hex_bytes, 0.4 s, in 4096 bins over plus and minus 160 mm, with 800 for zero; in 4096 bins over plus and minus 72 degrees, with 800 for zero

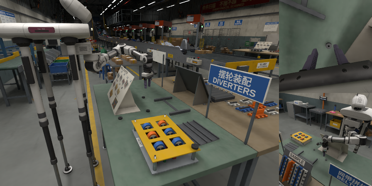R 64 416 1236, 0 100 1, -59 1 -81, 46. Base. Camera 534, 0 36 93, 100 1 0

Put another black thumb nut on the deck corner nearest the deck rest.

68F82CA3A7F6808674952800800800
